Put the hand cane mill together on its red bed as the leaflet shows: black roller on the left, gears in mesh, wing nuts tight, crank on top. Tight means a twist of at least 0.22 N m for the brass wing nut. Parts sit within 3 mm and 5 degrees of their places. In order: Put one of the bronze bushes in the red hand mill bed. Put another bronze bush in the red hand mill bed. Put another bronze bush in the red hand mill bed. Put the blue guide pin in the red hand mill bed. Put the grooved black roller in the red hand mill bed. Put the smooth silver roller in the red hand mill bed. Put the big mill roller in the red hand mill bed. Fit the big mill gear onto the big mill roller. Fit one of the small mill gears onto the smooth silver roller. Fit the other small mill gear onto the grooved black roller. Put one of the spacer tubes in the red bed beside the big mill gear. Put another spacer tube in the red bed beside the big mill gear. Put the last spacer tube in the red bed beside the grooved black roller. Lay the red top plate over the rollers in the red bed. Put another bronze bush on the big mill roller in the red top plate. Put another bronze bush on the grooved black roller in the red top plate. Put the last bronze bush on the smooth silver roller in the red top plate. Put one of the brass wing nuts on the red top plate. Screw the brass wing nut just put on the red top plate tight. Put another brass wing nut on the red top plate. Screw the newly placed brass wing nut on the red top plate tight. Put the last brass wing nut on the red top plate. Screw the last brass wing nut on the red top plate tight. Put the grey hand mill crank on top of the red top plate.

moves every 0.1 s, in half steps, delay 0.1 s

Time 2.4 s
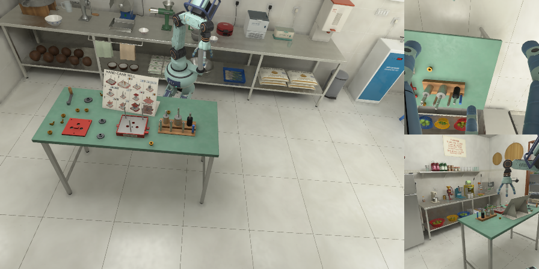C547 R531763697500600500590500457142t500418647i571541647m429541647e483722765

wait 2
R500502500
Re499486504
Re498476506
Re498472506
Re498472506
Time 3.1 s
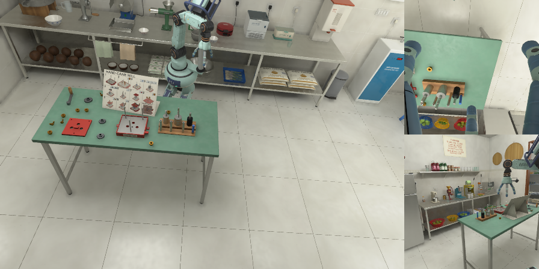C547 R531763697500600500590500457142t500418647i571541647m429541647e483720765

Re498468506
Re498464506
Re498460506
Re498458506
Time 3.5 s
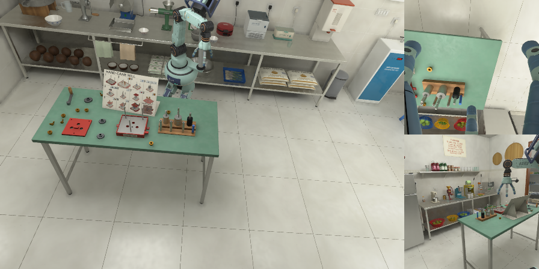C547 R531763697500600500590500457142t500418647i571541647m429541647e483713767

Re498458503
Re498458503
Re499458502
Re500458500
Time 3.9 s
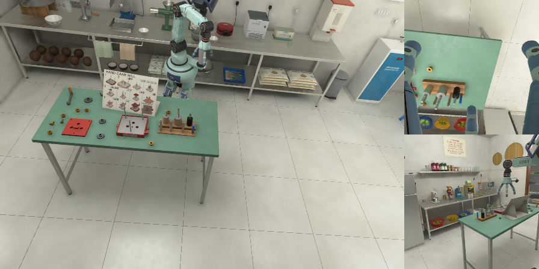C547 R531763697500600500590500457142t500418647i571541647m429541647e482703767

Re500458500
Re500460500
Re501464498
Re501470498
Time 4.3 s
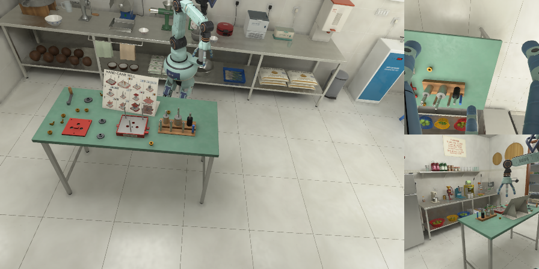C547 R531763697500600500590500457142t500418647i571541647m429541647e483694767

R500498500e501476498
Re501480498
hold
hold
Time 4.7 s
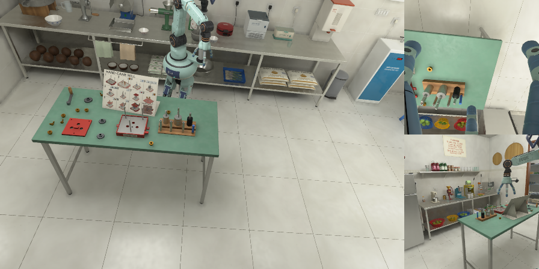C547 R531763696500600500590500457142t500418647i571541647m429541647e483689767

hold
hold
hold
hold
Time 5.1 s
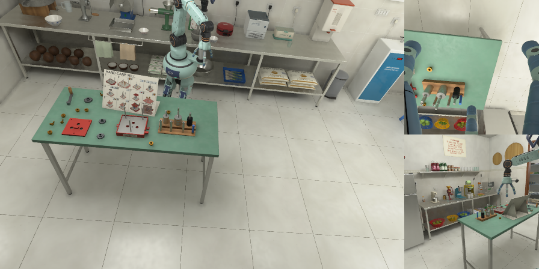C547 R531763697500600500590500457142t500418647i571541647m429541647e483688767

R500498500500486500500
R500498500500470500500
R500500500500452500500
R500500500500438500500
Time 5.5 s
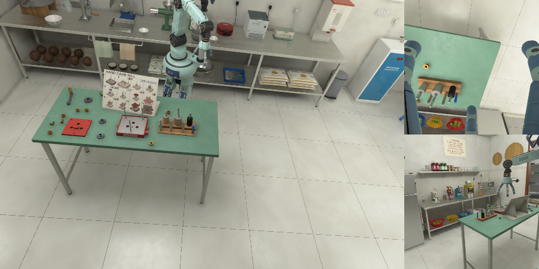C547 R531763697500600500595500468142t500418647i571541647m429541647e483688767

R500500500500434500500
R500500500500432500500
R500500500500430500500
R500498500500430500500
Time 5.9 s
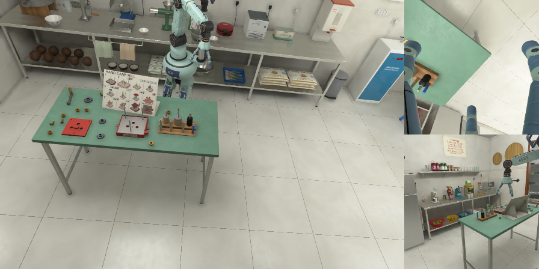C547 R531763697500600500599500517142t500418647i571541647m429541647e483688767

R500498500500434500500
R500500500500442500500
R500500500500454500500
R500500500500468500500
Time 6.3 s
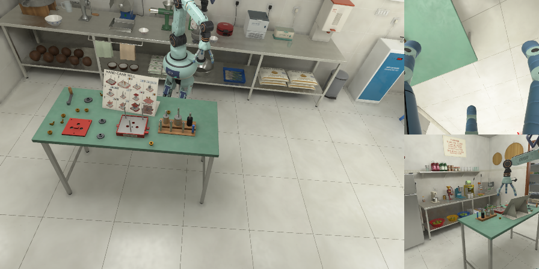C547 R531763697500600500579500562142t500418647i571541647m429541647e483688767

R500500500500484500500
hold
hold
hold
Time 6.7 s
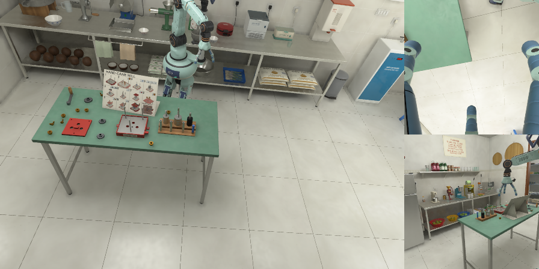C547 R531763697500600500568500573142t500418647i571541647m429541647e483688767

B499501500
B497504499
B494507498
B491509497
R502500501 B489512496
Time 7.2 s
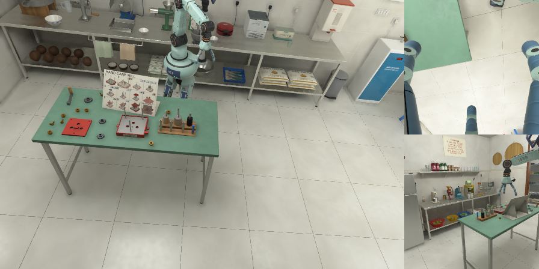C547 R533763697500600500569499573142t500418647i571541647m429541647e485688767

B487514496
B485517495
B483519494
B481521493
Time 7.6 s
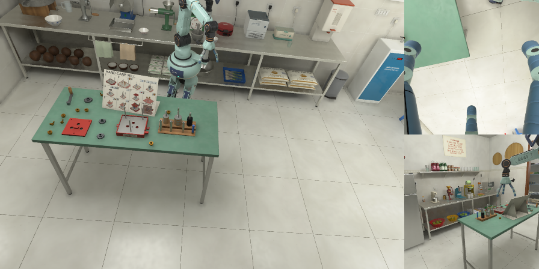C547 R541763699500600500570499572142t500418647i571541647m429541647e493688770

B479524493
B477526492
B475528492
B473530491
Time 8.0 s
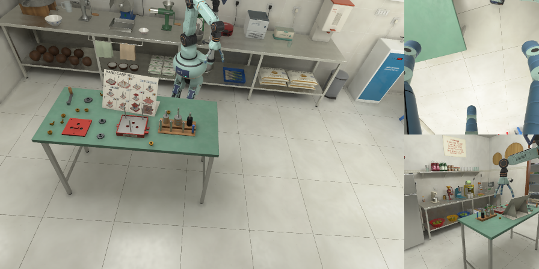C547 R553763701500600500571499570142t500418647i571541647m429541647e506688773

B472532491
B471533490
B469534490
B468535489
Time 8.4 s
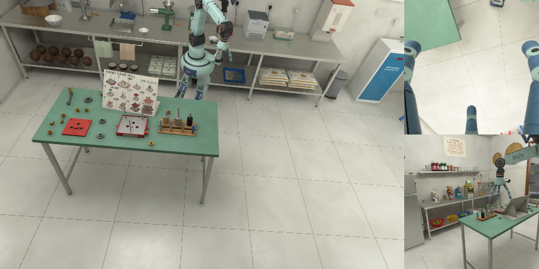C547 R568763704500600500574499568142t500418647i571541647m429541647e523688777

B467537489
B466538488
B466539488
B466539488
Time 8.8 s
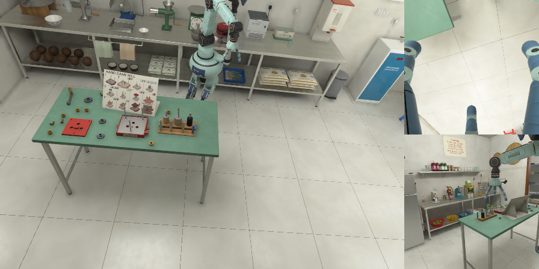C547 R587763708500600500576500565142t500418647i571541647m429541647e544688782

B465539489
B464539488
B465540488
B465540488
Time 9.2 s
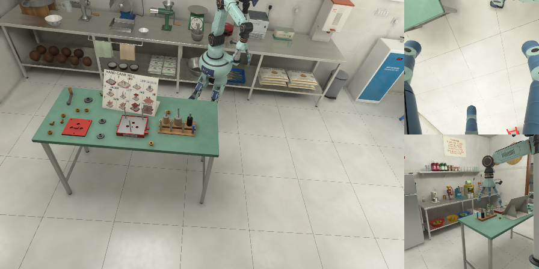C547 R606763710500600500578500562142t500418647i571541647m429541647e566688786

B465539489
B466538489
B467537489
B467537488
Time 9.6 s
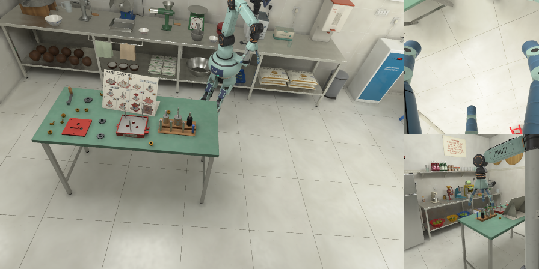C547 R626763712500600500580500560142t500418647i571541647m429541647e588688789

B468536489
B470534490
B471533490
B472532490
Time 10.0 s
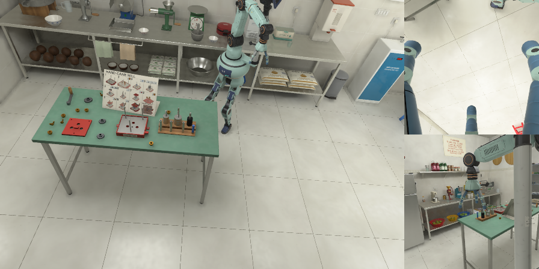C547 R644763713500600500582500557142t500418647i571541647m429541647e609688791

B473530491
B475528492
B476526492
B478524493
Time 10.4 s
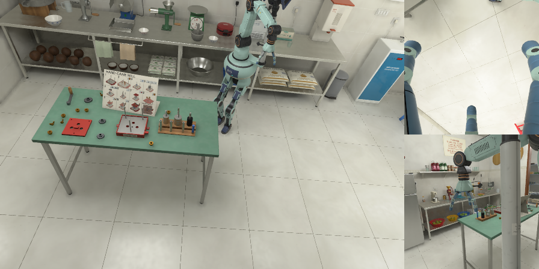C547 R658763713500600500584500555142t500418647i571541647m429541647e626688792

B481521494
B483519494
B485517494
B487515495
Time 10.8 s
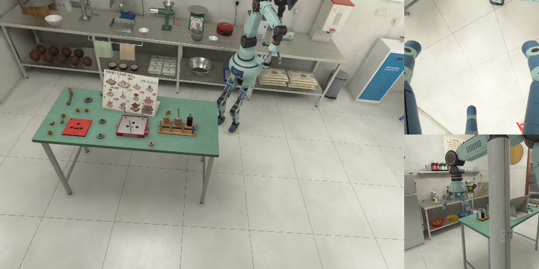C547 R669763713500600500585500553142t500418647i571541647m429541647e639688793

B489513497
B491510497
B493507498
B496504499
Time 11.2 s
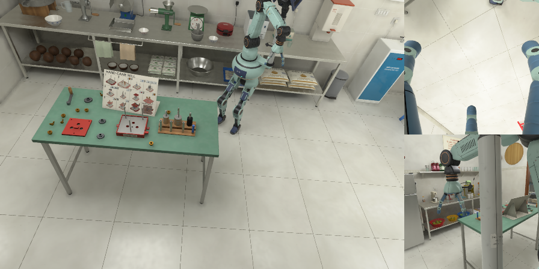C547 R675763713500600500585500552142t500418647i571541647m429541647e646688793

hold
hold
hold
hold
